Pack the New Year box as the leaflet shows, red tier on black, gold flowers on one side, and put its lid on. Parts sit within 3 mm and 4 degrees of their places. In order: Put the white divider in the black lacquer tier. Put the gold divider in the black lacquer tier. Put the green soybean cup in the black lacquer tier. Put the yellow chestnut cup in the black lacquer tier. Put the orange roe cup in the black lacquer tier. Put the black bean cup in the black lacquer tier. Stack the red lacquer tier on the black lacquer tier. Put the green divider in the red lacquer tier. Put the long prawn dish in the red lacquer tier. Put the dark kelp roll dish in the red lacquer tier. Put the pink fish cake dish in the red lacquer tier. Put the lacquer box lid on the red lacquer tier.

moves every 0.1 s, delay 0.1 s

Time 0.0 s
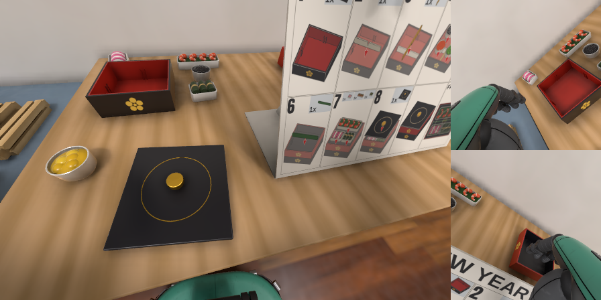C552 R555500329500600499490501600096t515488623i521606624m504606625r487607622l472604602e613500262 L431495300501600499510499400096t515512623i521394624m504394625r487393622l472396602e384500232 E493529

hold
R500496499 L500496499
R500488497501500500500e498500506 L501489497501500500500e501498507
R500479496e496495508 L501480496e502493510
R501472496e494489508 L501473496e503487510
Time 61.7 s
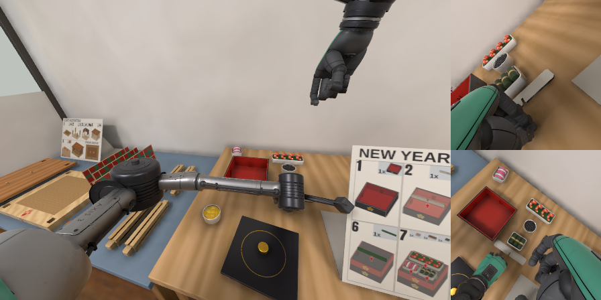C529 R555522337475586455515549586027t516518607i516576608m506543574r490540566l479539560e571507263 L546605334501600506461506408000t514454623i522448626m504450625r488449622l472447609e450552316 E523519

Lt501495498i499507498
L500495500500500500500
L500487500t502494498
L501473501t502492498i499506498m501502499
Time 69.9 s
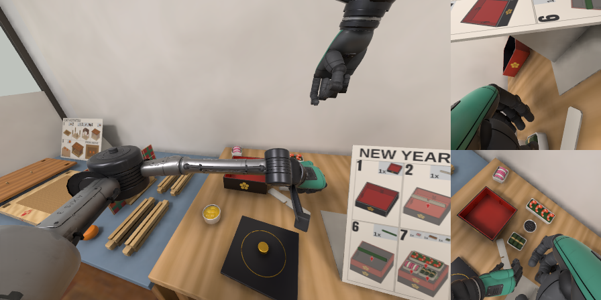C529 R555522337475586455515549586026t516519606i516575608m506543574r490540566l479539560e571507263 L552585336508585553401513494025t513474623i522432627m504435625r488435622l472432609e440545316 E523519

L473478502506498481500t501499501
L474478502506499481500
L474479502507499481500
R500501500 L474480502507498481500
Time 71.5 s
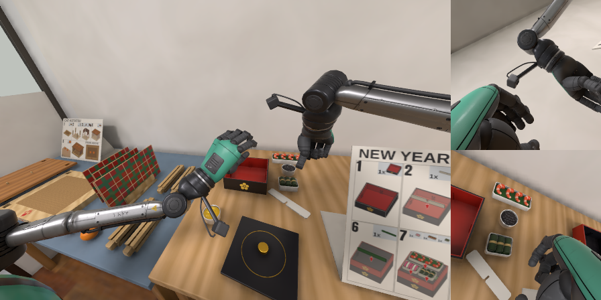C529 R552572340488598487563518575026t516519606i516575608m506543574r490540566l479539560e593528259 L512547341562515577467594508022t515472624i521435626m504435625r488434622l472432609e391556285 E523519

R495554502507514491500e490519509 L479482504506498483500
R495551501507513492500e487519511 L484486503504498486500
R497539501505511494500 L490492503503499491500
R498527501504508496500
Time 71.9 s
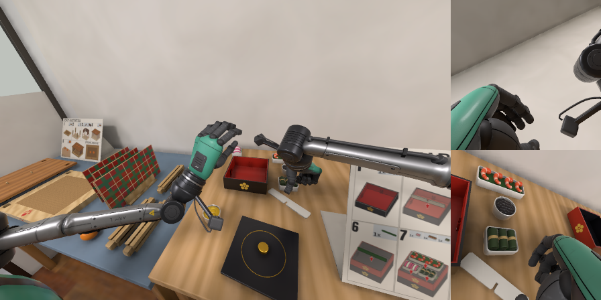C529 R551591341497600497576504565026t516519606i516575608m506543574r490540566l479539560e590534262 L504540342562497578486598514022t515472624i521435626m504435625r488434622l472432609e390556284 E523519

R500512501
R500505499501501499500
hold
hold
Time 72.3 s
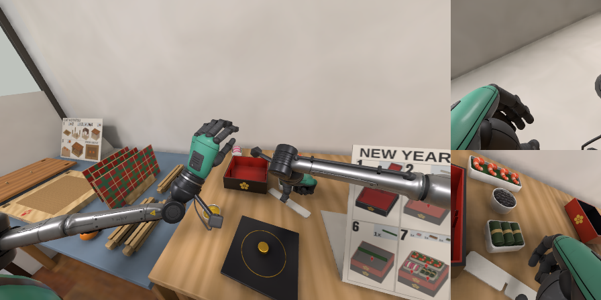C529 R551598341501600501581499559026t516519606i516575608m506543574r490540566l479539560e588537264 L503539342562494578490598515022t515472624i521435626m504435625r488434622l472432609e391556284 E523519

hold
R499509500499501499500
R499518500
R499523500
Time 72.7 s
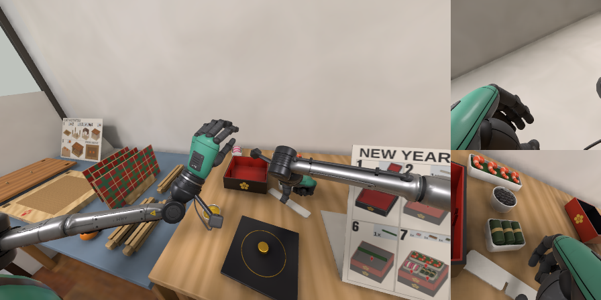C529 R550602341502600500581499559026t516519606i516575608m506543574r490540566l479539560e587539264 L503539342562494579490598515022t515472624i521435626m504435625r488434622l472432609e391556284 E523519

R500519500
R500512500
hold
hold
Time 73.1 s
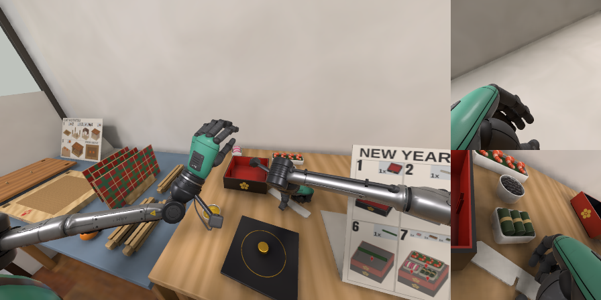C529 R550607341502600500581499559026t516519606i516575608m506543574r490540566l479539560e586542265 L503539342562494578490598515022t515472624i521435626m504435625r488434622l472432609e390556284 E523519

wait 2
R501501500
R500502500
R500503500
R500503500
